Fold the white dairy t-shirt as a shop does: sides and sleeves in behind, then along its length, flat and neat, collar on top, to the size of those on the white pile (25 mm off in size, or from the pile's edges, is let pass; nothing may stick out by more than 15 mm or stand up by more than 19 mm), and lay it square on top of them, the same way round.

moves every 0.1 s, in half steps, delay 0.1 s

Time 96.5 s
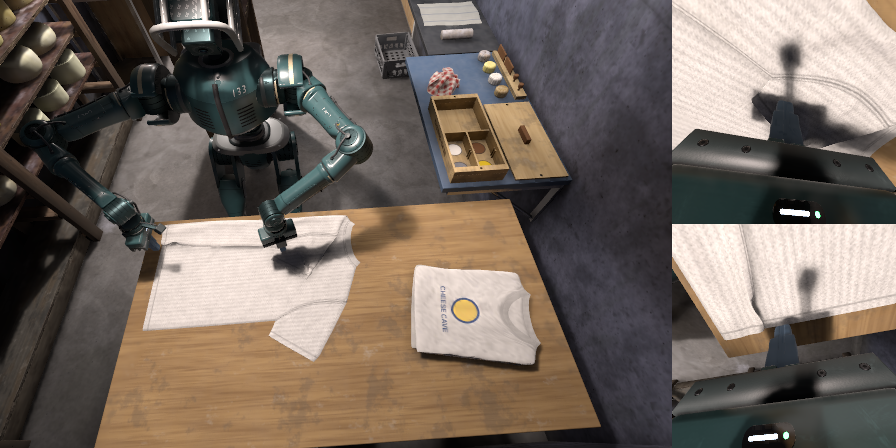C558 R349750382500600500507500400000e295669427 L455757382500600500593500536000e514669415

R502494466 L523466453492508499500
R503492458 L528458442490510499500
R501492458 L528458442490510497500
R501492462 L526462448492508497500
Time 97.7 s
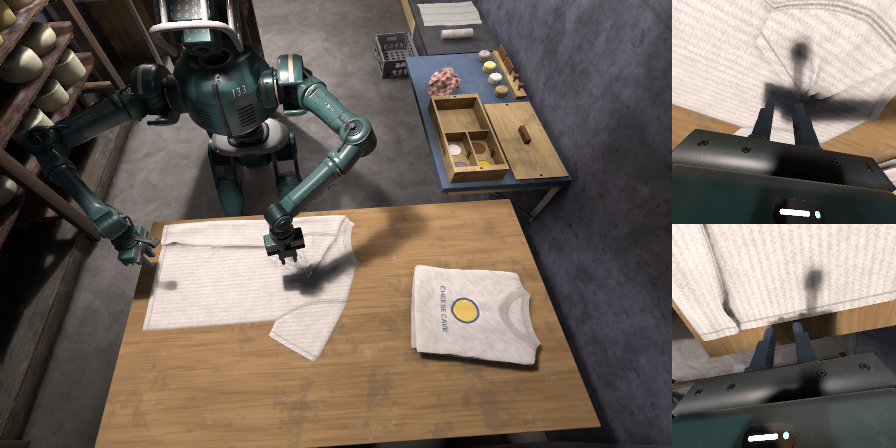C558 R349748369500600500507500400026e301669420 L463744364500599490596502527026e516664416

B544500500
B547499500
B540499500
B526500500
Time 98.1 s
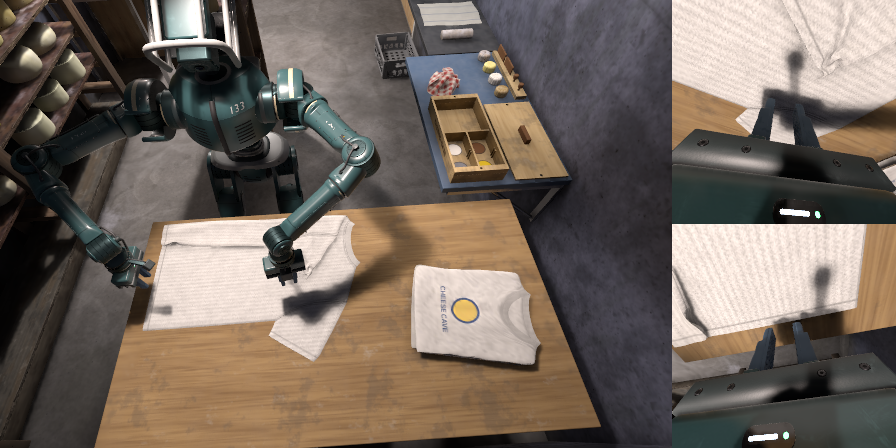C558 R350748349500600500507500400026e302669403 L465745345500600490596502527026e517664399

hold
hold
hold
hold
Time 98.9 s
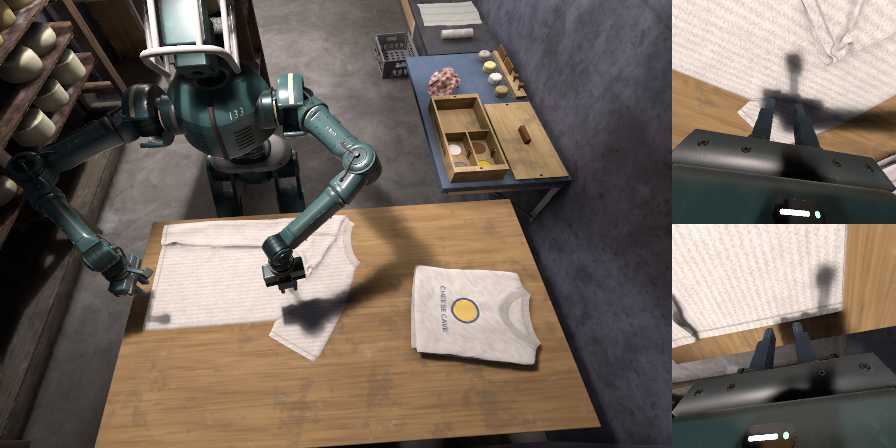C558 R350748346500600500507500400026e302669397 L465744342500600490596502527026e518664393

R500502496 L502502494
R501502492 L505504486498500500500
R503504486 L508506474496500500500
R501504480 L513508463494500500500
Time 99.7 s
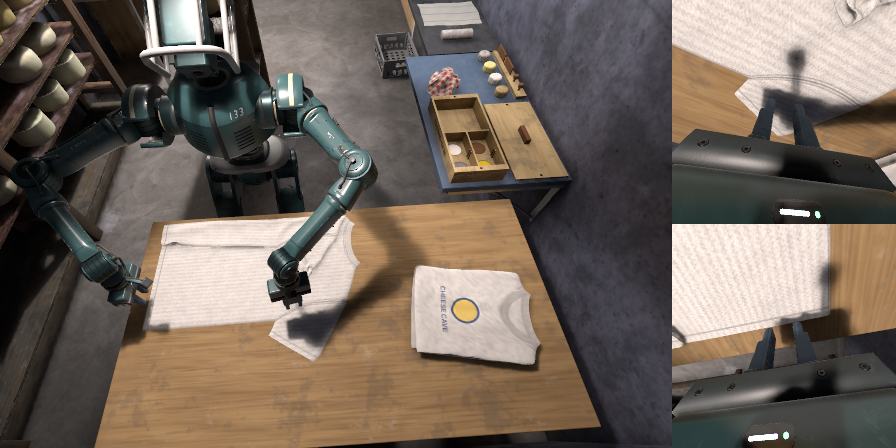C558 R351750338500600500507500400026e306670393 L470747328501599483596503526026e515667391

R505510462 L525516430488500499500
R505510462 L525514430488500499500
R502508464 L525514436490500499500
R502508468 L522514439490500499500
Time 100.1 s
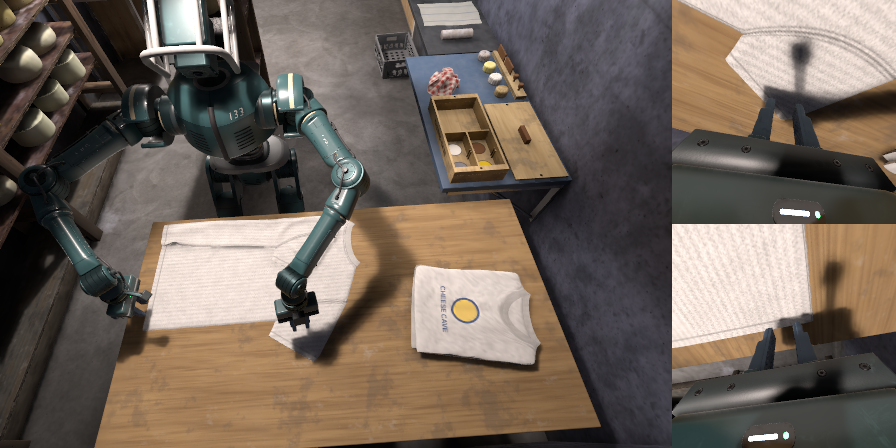C558 R352752330500600500507500400026e311672388 L475750313502597475596505526026e511672388

R504508472 L518510447490500499500
R504506478 L515508459492500499500
R501504486 L510506471494500500500
R499502490 L505504482
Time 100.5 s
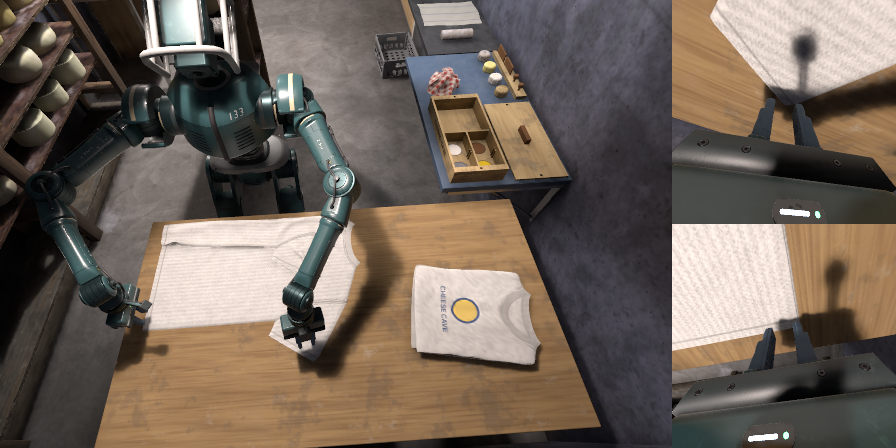C558 R352753324500600500507500400026e316673385 L479753303502595470596506526026e505676386

L503500492
hold
L500500500
R500500500
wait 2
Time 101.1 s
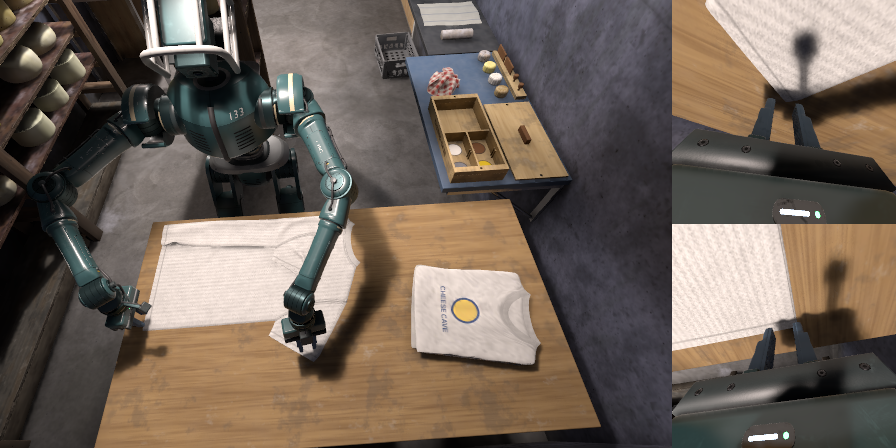C558 R352754324500600500507500400026e317674384 L480753301502595469596506526026e503678385

hold
R500500502
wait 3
R500506500 L502506498500500498504
R498512502 L502512496
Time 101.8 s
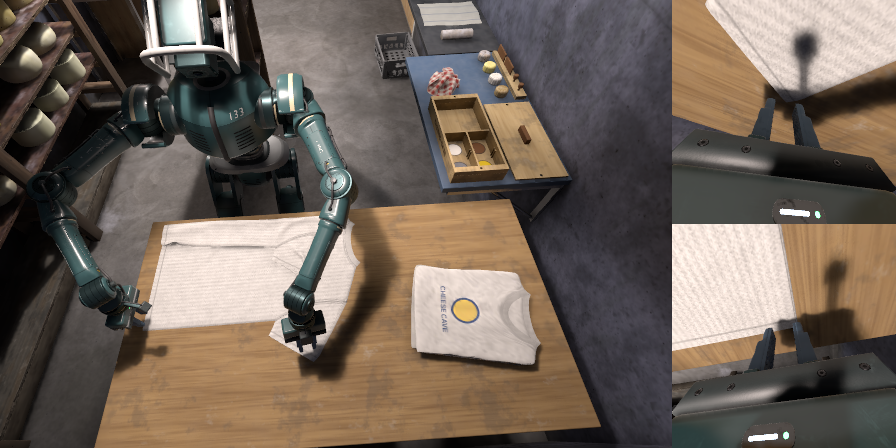C558 R352754324500600500507500400026e317674384 L480753301502595469596506526026e503678385

R494522502 L504522494500500496500
R492528501 L507528492500498494500
R494532504 L507532492500498494500
R494530504 L507530492500498494500
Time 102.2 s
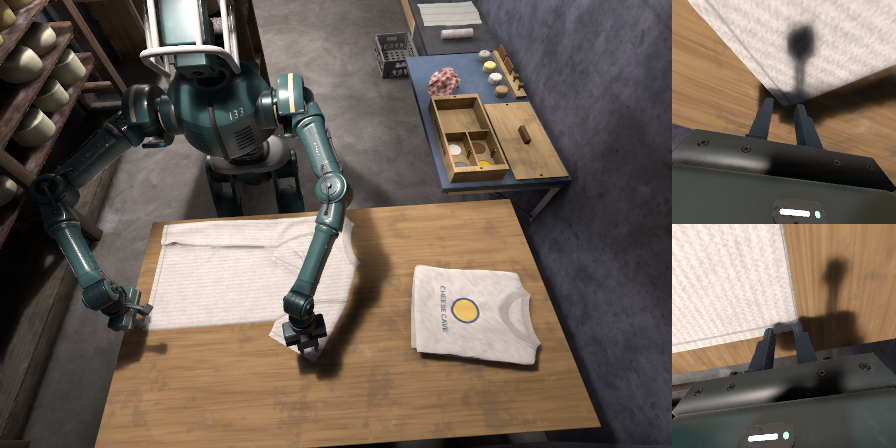C558 R351759324499600500507500400026e317676384 L481758300506595469596503526030e500680384

R494524502 L506524494
R496516500 L504514496500500496500
L502506498
R500502500
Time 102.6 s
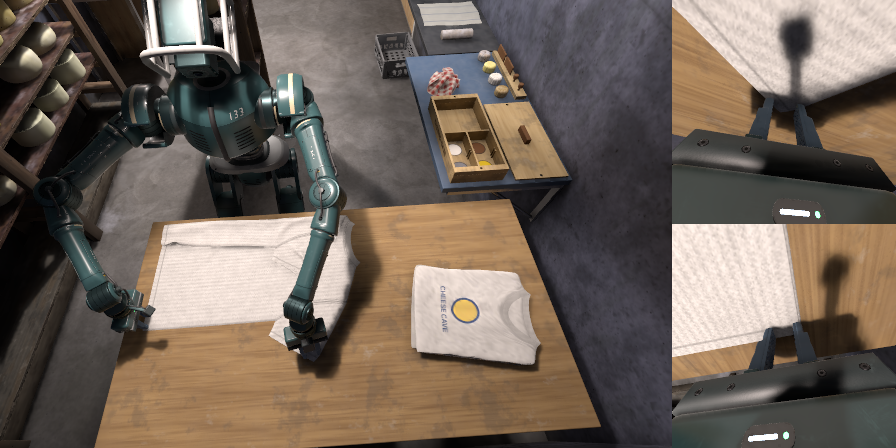C558 R350763325499600500507500400026e317678384 L482762299509595470596500527030e495684383

hold
L500500500
hold
R500502500 L500504500
R500506500 L500506500
R500508500 L500508500
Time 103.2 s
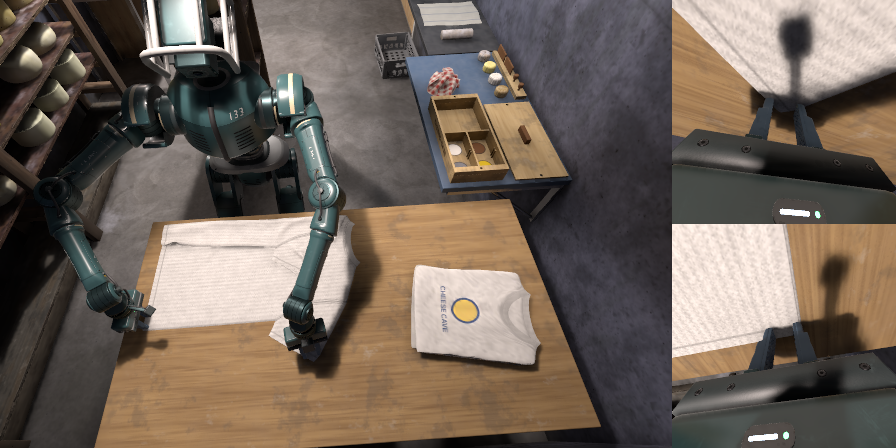C558 R350763325499600500507500400026e317679384 L482763299509595470596500527030e495685383

R500508500 L500508500
R500508500 L500508500
R500508500 L500508500
R500506500
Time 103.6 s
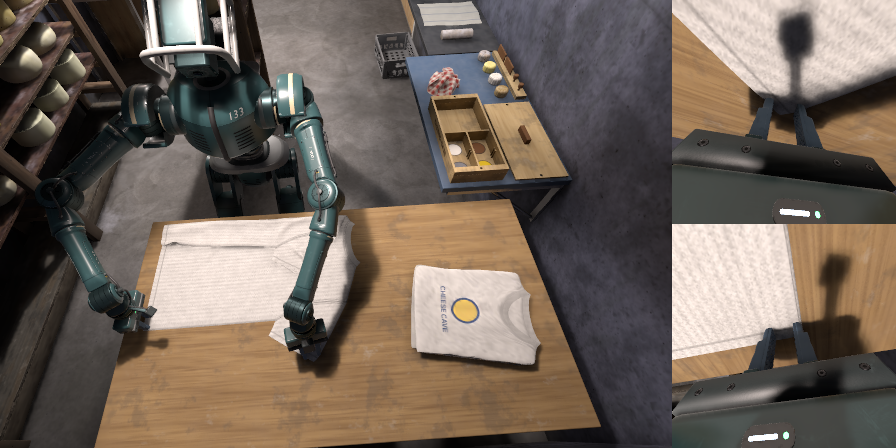C558 R350765325500600500507500400026e318679384 L482764299509595470596500527030e494685383

hold
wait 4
R500504502500502498496 L500508500500500500495
R500506504500502498492 L500506500500500500490
R500506504500500500500
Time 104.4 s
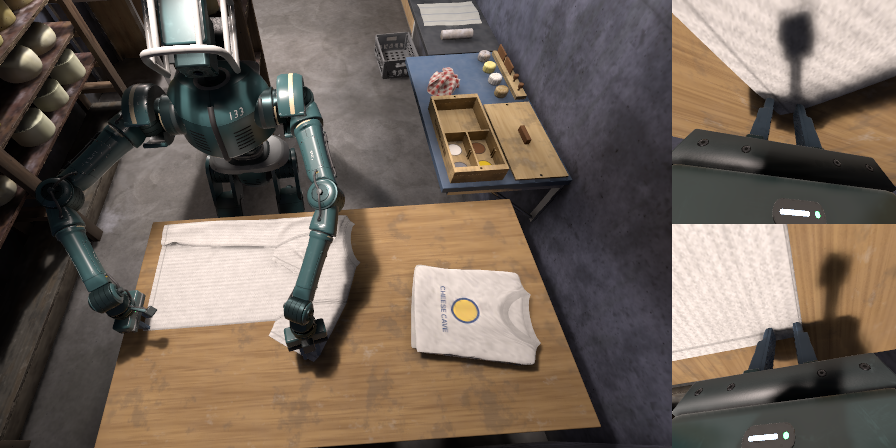C558 R350765325500600500507500400026e317680384 L482764298509595469596500527024e494686383

R500506504500500500490 L500506502502500500497
R500506506502500500500
R500506506 L500506500500500500495
R500506504500500500491
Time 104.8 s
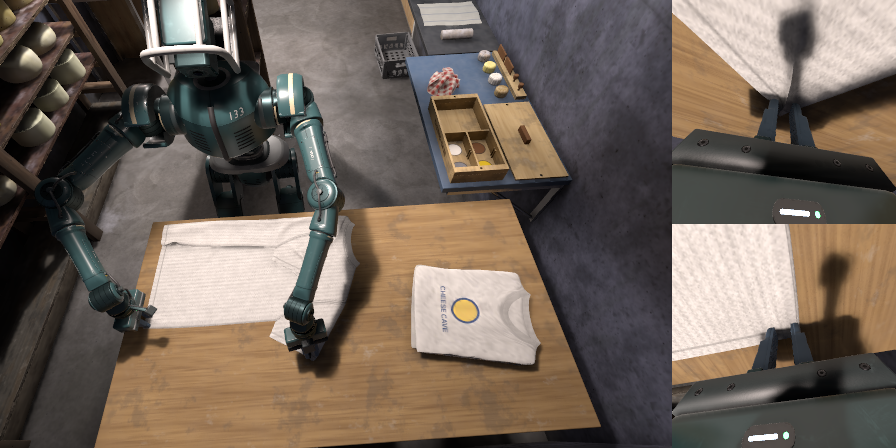C558 R350765326500600500507500400016e317680385 L482764298509595470596500527013e494686383

R500506504500500500492 L500506500500500500494
R500506506500500500494 L500506500502500500494
R499506508 L500506500502500500495
hold
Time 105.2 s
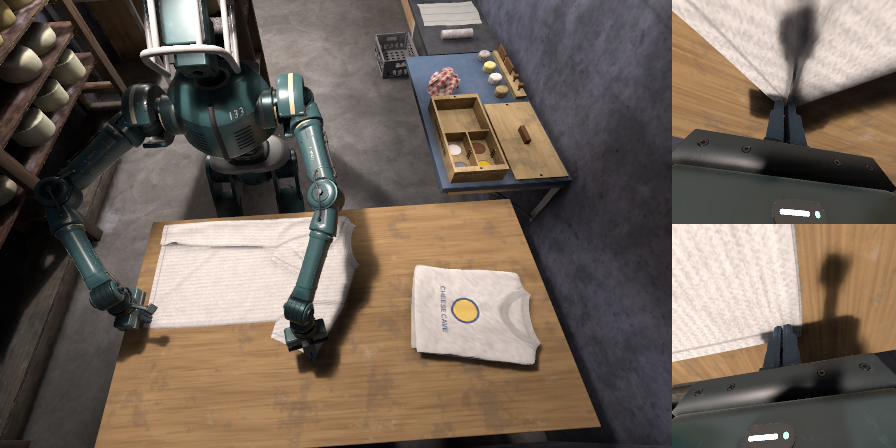C558 R350765327500600500507500400001e316679385 L482764298508595470596500527004e494686383

R500506504
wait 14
R498504502
R498498502
R500490502500498500531
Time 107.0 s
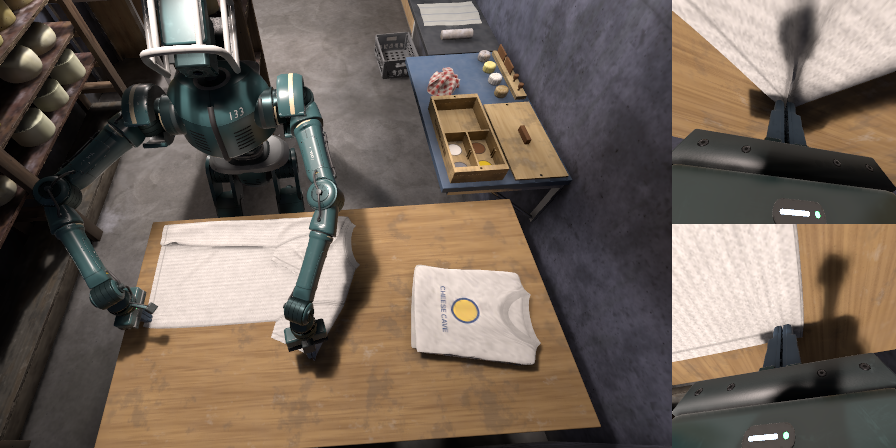C558 R350765327500600500507500400001e316679386 L482764298508595470596500527003e494686383

R500490498500490500500e500488498
R500494496500480500500
R502498494500474500500
R502498494500472500500
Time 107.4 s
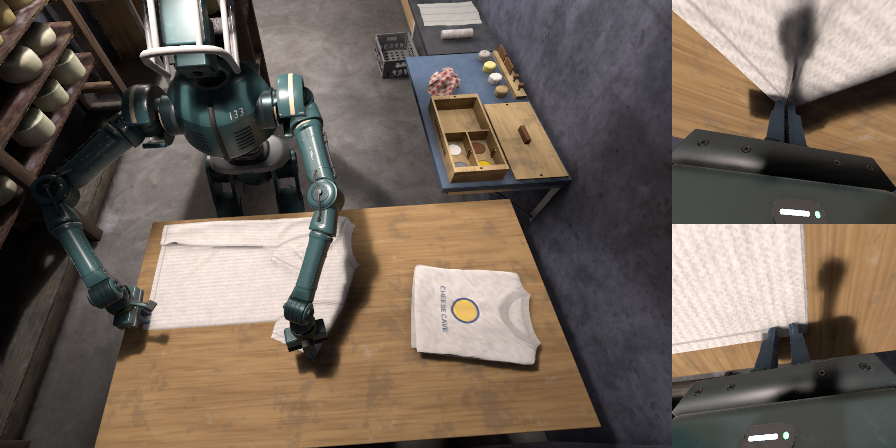C558 R349764327500600500515500401020e315678385 L482764298508595470596500527003e494686383

R502498494500470500500
R502500494500468500500
R502500496500466500500
R502498494500466500500
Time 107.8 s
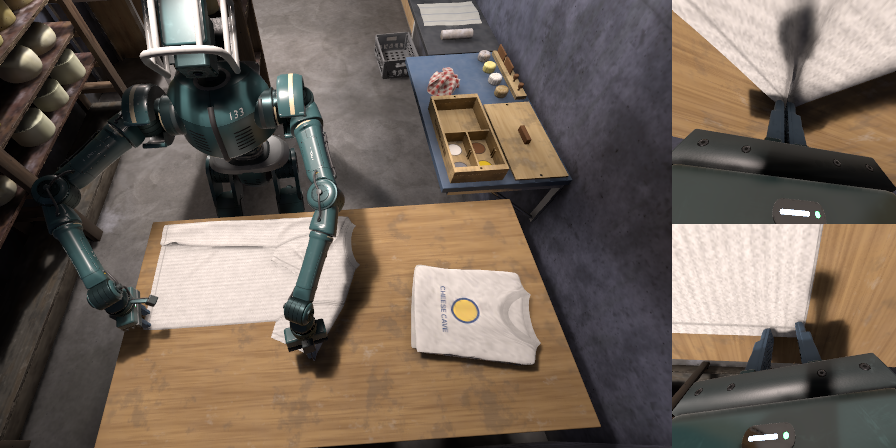C558 R350763326500600500537500407031e316678385 L482764298508595470596500527003e494686383

R502498494500466500500
R502498494500468500500
R500498494500470500500
R500498494500470500500
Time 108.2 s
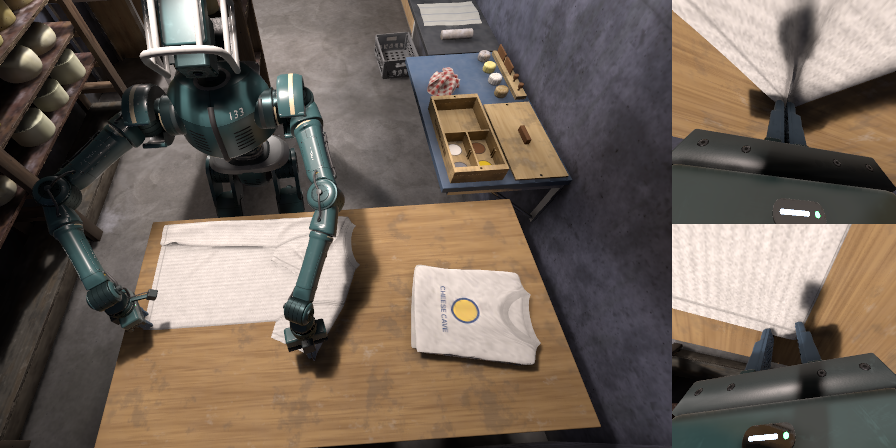C558 R350763325500600500559500419031e317678385 L482764298508595470596500527003e494686383

R502500496500472502500
R502500496500478502500
R500500496500488500500
hold
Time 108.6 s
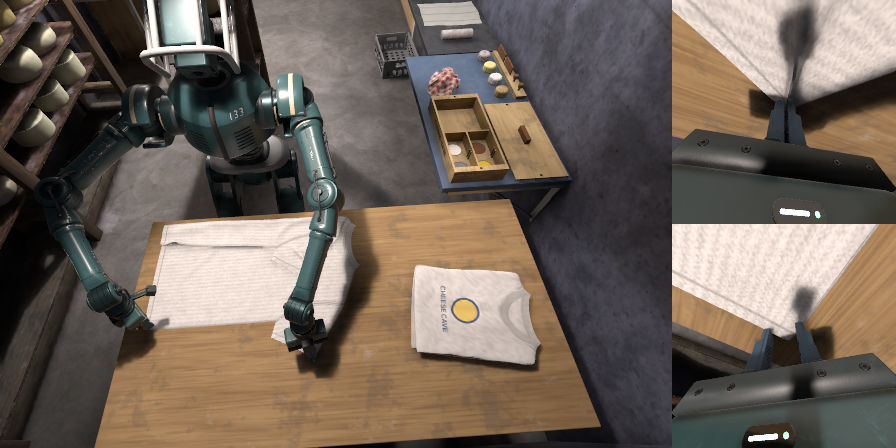C558 R351762324500600500574500433031e318678384 L482764298508595470596500527003e494686383

hold
R500504500
R500510500
R500514500
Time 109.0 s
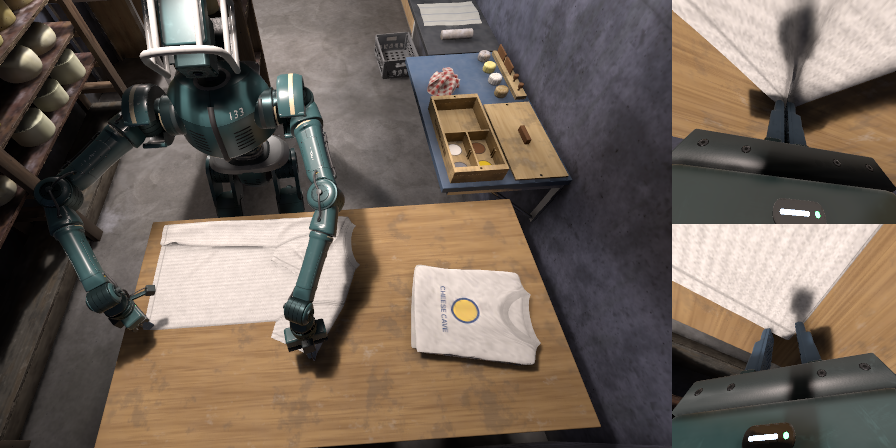C558 R351763324500600500575500434031e318679384 L482764298508595470596500527003e494686383

R500514500
R500512500
R500510500
hold
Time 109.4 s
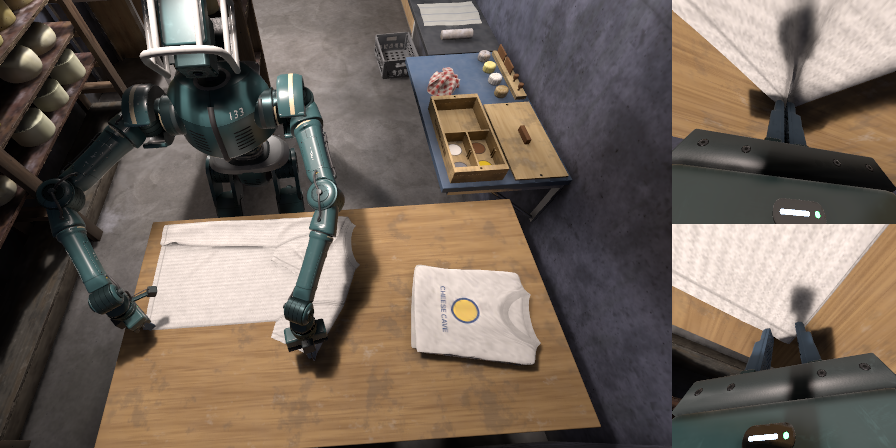C558 R350765324500600500575500434031e318680384 L482764298508595470596500527003e494686383

R500506500
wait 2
R500506500500498500495
hold
R500506500500500500500
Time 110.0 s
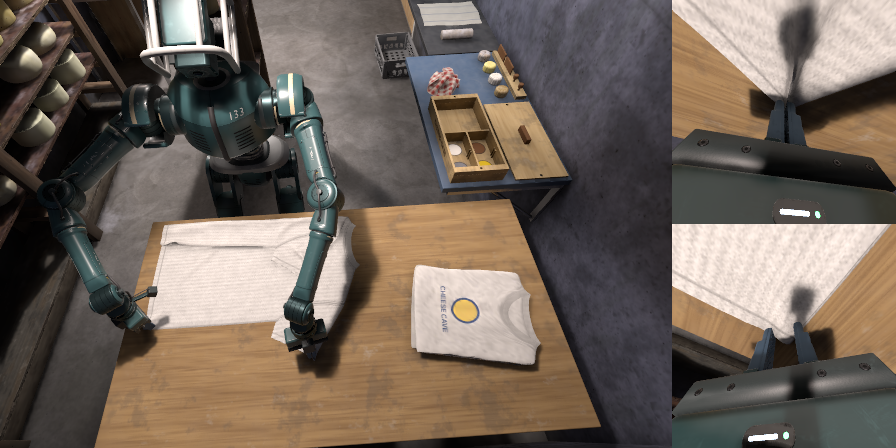C558 R350765324500600500576500435027e318680384 L482764298508595470596500527003e494686383

hold
R502506498500500500495
hold
hold
R500506500
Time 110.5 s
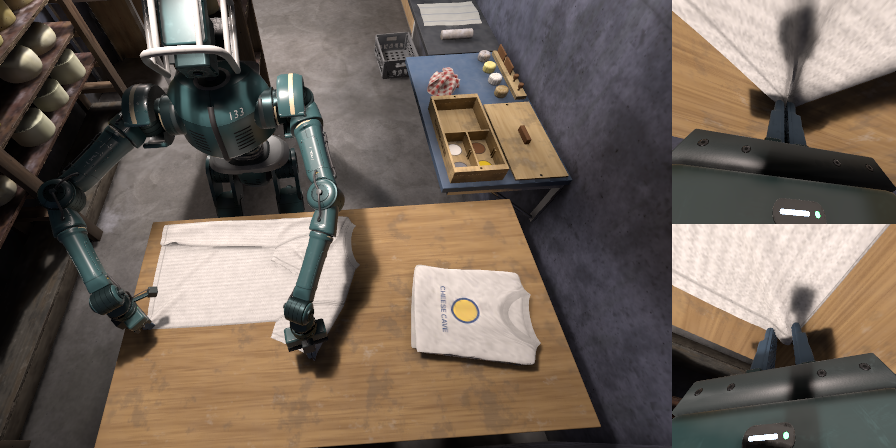C558 R351765324500600500575500434022e319680384 L482764298508595470596500527003e494686383

R500506500500500500495
hold
hold
hold
R500506500500500498495
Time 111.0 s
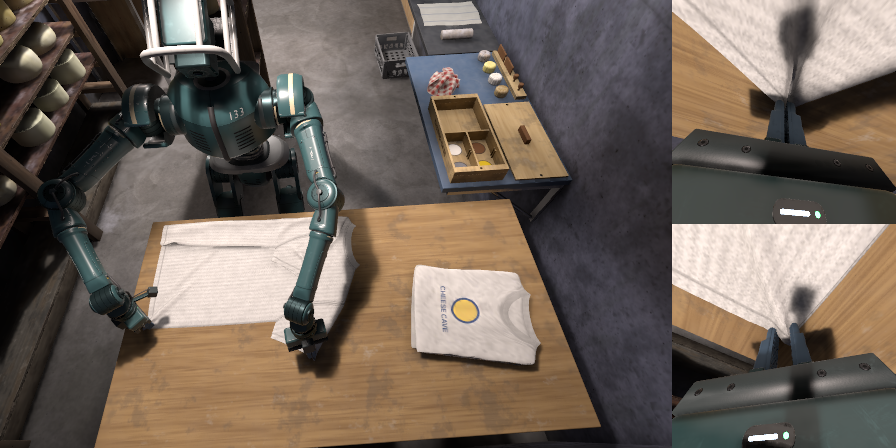C558 R350765324499600500575500434017e319680384 L482764298508595470596500527003e494686383

hold
hold
hold
R500506500500500500494
R500506500500500500494
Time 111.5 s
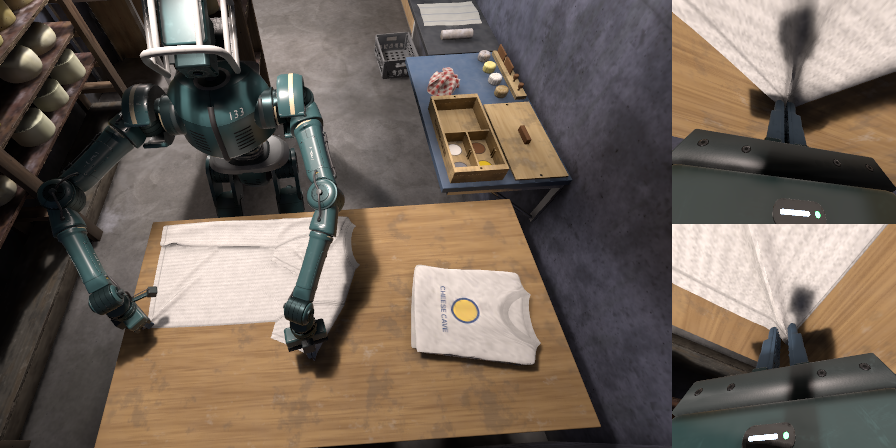C558 R350765324500600500575500434012e319680384 L482764298508595470596500527003e494686383

hold
hold
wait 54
R500498500498500500500 L500494502
R500492500 L500480502498500500500
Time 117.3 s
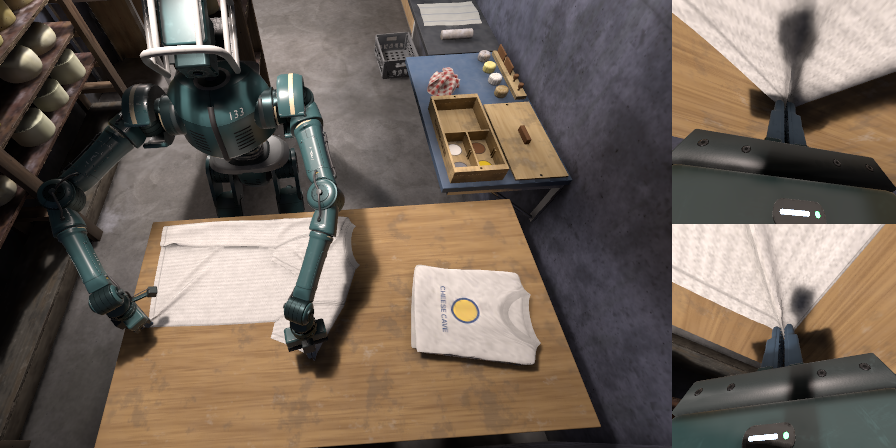C558 R350765324500600500576500434004e318680384 L482764298508595470596500527003e494686383

R500490500496500500500 L500470502
R500490500494500500500 L502466504496500500500
R500490500494500500500 L500464506
R500488502494500500500 L499460508496500500500
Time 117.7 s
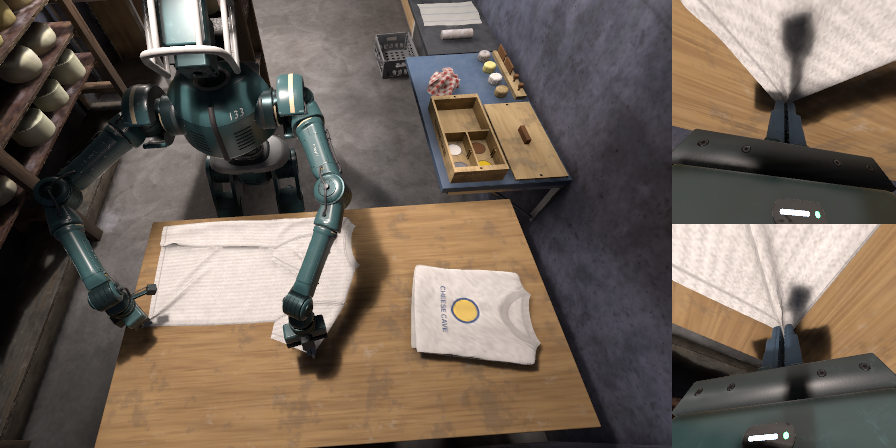C558 R351763324500600496576497435004e317679385 L482757299509594468596501527003e499681384

R500486504492500499500 L499456514496502500500e532458508
R500486504492500499500 L499454518496502500500
R500486504492500499500 L500454522496500500500
R498486504492500501500 L500454526496500500500
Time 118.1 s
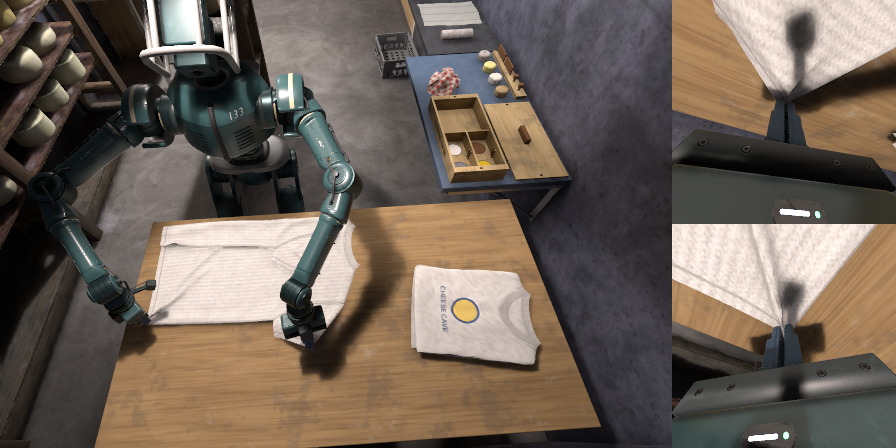C558 R351760325501600491576493435004e313677387 L482748302509593465596501527003e506673386

R500486506490500501500 L500452530496500500500
R499484508490500499500 L500452536496500500500
R499486508490500499500 L499456540494500500500
R497486508492500499500 L499458544494500500500
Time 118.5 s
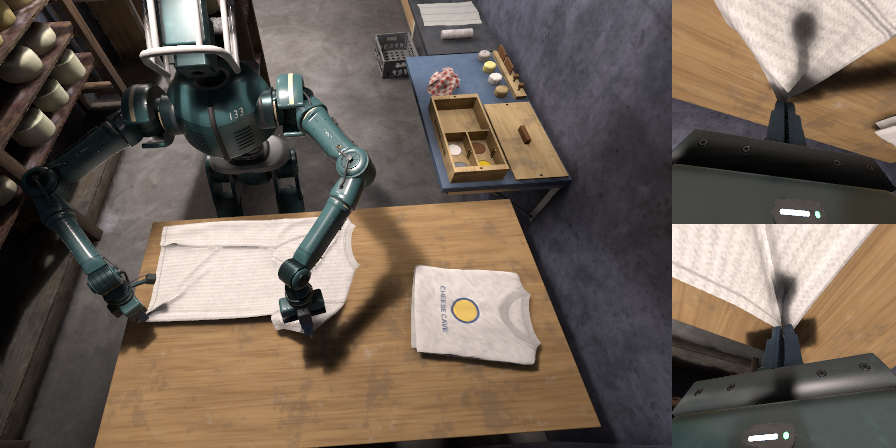C558 R350757326501599484576489435004e309675390 L482737310509592461596502527003e514665390

R499486510492500499500 L499462546496500500500
R499486510490500499500e485488513 L499464548496500500500
R499490510492500499500e487486511 L499470548496500502500
R499490510492500499500e487494513 L499474548496500502500
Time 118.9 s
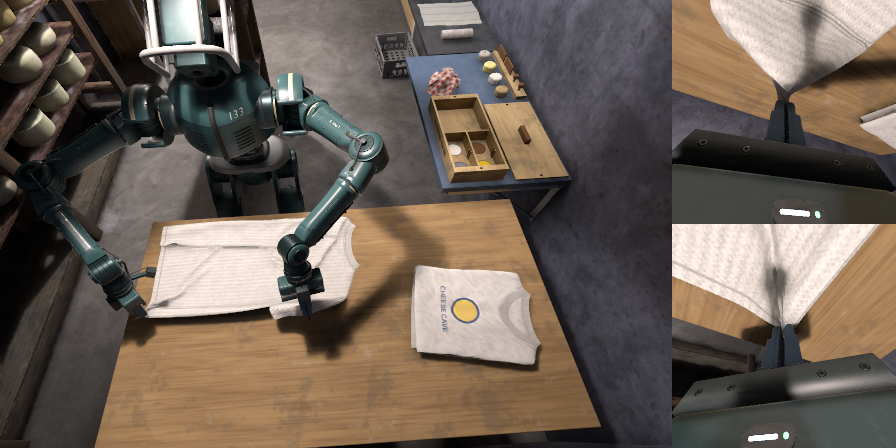C558 R350754328501597477576484436004e306673393 L481729320509590457596503527003e522658397

R501490510492500499500e487500513 L499478546
R499492512494500500500e487496513 L497480544498500500500
R497494510494500500500 L499486540496500498500
R499494508 L500488536
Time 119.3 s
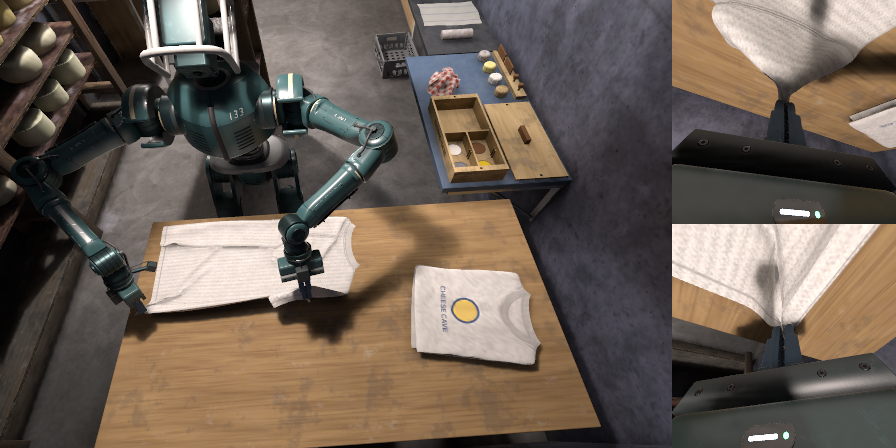C558 R350752330501596472576480437004e303671396 L481724330509589455596504526003e528655403

R500494506496500500500 L500490532498500500500
R500496506496500500500 L498494526
L499498514e504492506
hold
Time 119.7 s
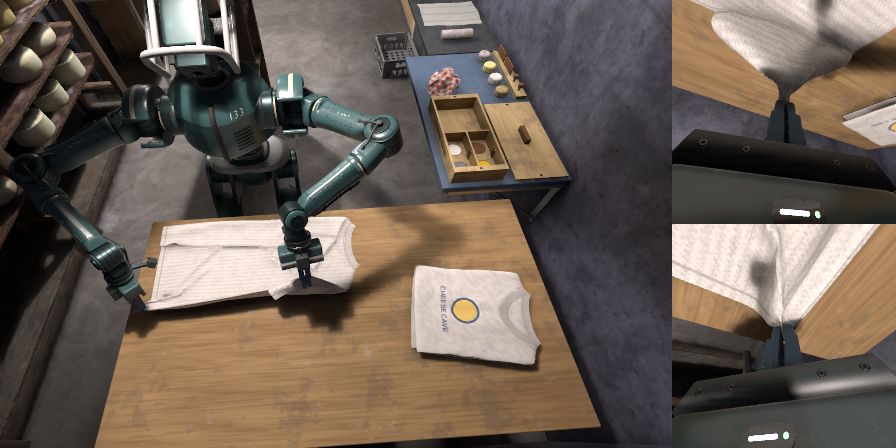C558 R350751332502595469575478438004e301671398 L481722336509588453596504526003e532654407

L500500500500500500500
hold
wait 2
B499500500
B491500500
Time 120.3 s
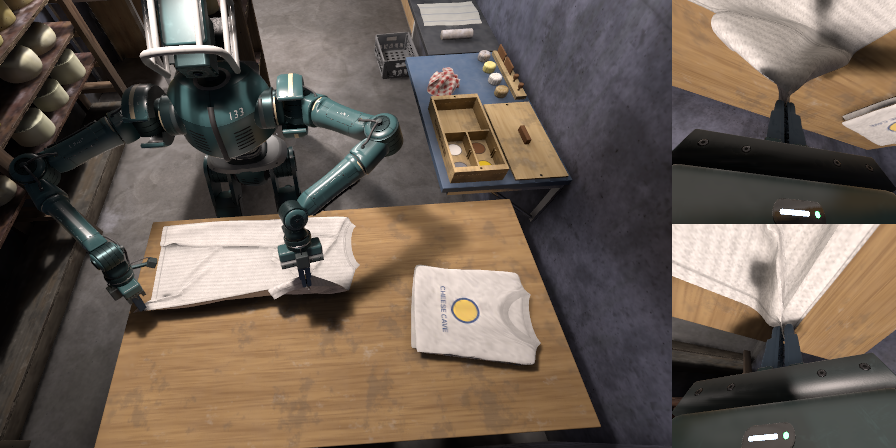C558 R350751332502595469575478438004e301671398 L481722336509588453596504527003e532653407

B477501500
B462502500
B453502500
L500498502 B453501500
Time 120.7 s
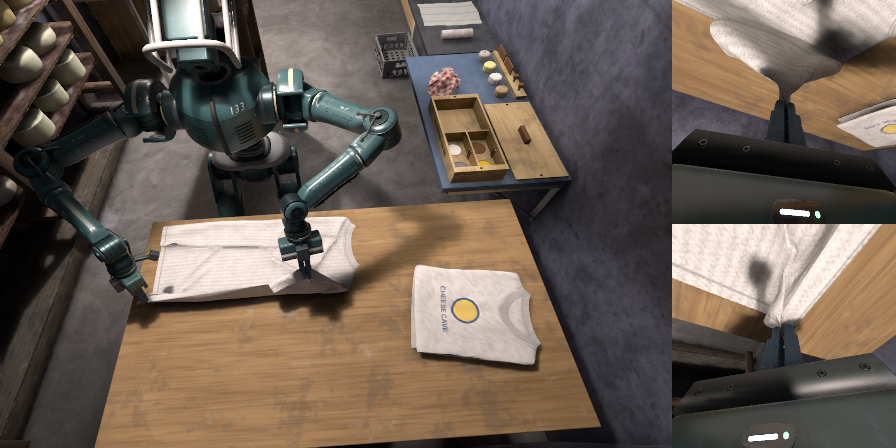C558 R350751340502595469575479438004e301671407 L480723345509588454596504527003e531653416

B461501500
B476501500
hold
hold
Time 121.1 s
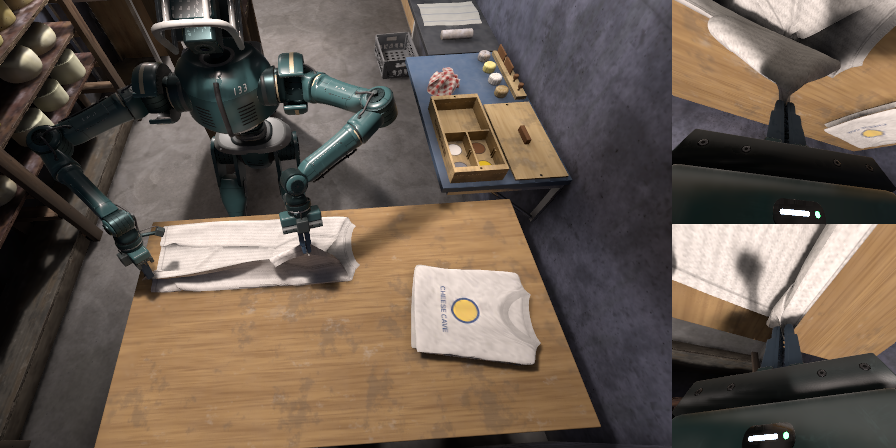C558 R349751358502595468575478438004e300671424 L480722363509588453596504527003e531653433

hold
hold
hold
hold
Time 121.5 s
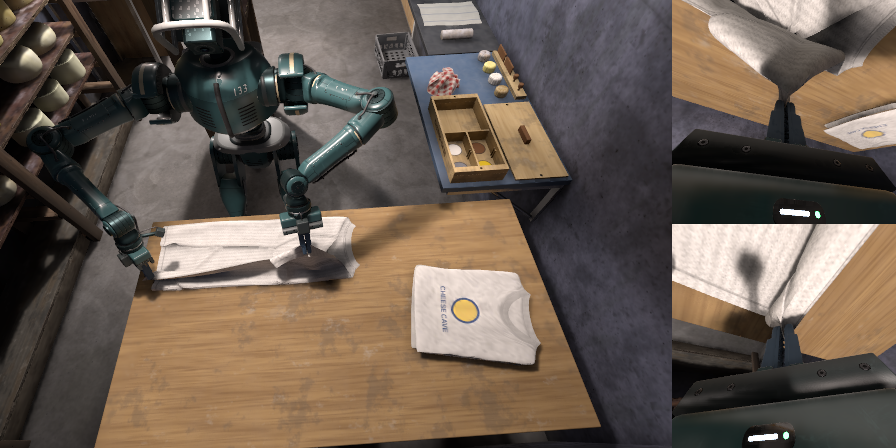C558 R349751357502595469575478438004e300671423 L480722362509588454596504527003e531653433

hold
hold
hold
hold
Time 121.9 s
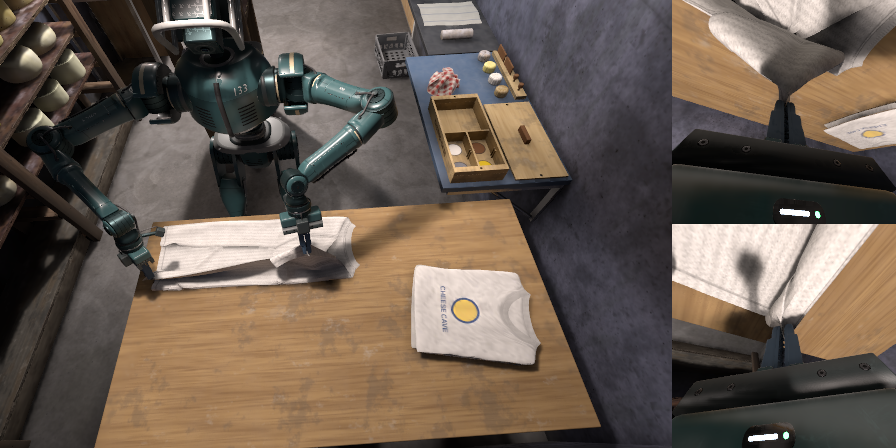C558 R349751357502595469575478438004e300671424 L480722362509588453596504527003e531653433

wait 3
R500498496 L501502490498500500500
R501498490498500500500 L500502478
R501498486 L500504470496500500500
R499498484498500500500 L500504466494500500500
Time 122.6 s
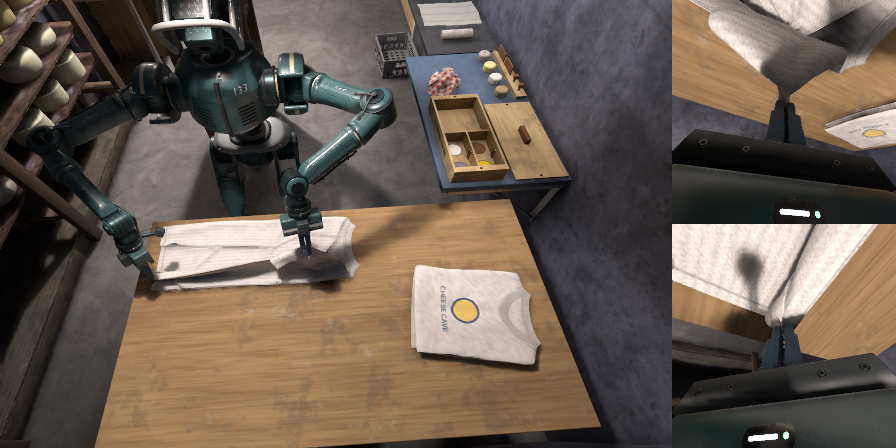C558 R350751356502595468575478438004e300671423 L480723360509588453596504527003e530654432

R501496482496500500500 L502506464494500500500
R501496480 L501508460494500500500
R500498478498500500500 L501510454492500501500
R500500476496500500500 L501512452492500501500
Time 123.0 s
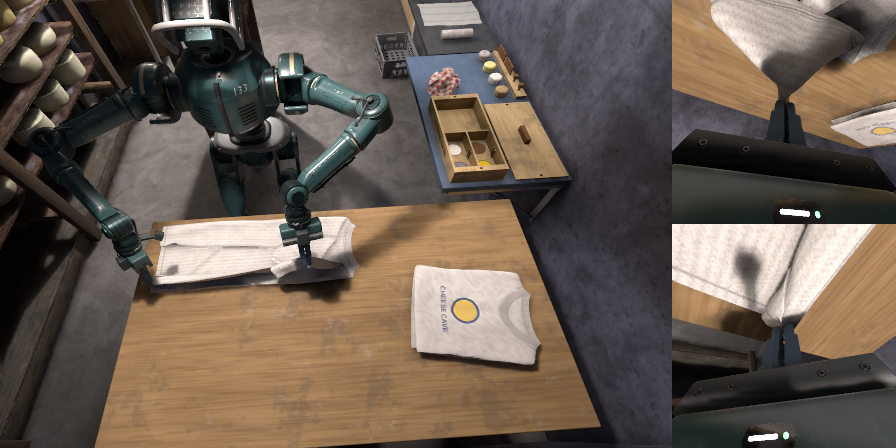C558 R350750353502594466575477438004e302671422 L480724352510586449596505527003e527655428

R502500474496500500500 L501512450492500499500
R502500474496500500500 L502514448492500499500
R502502472494500500500 L502516446490500499500
R502504472 L500520444490500499500
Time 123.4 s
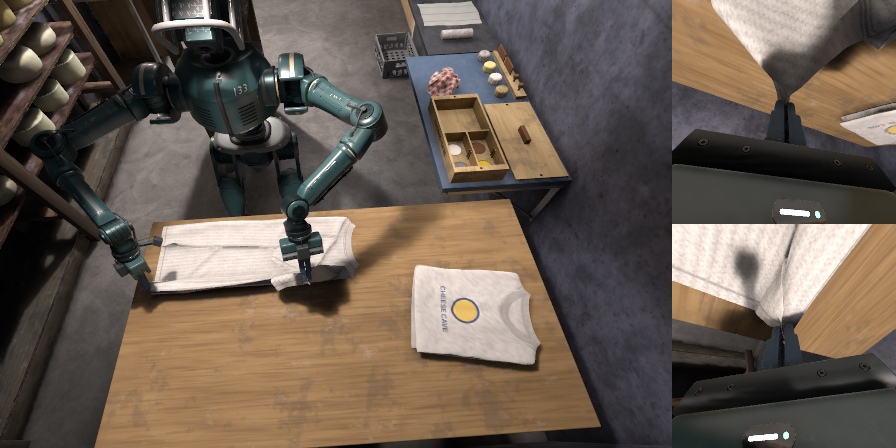C558 R350750347502593464575475439004e304672420 L481727341510583444596506526003e523658424

R500504470496500500500 L500522444490500501500
R500506470494500500500 L502524444490502501500
R502508470494500502500 L502524444490502499500e468518476
R502508470496500502500 L500526446490500499500
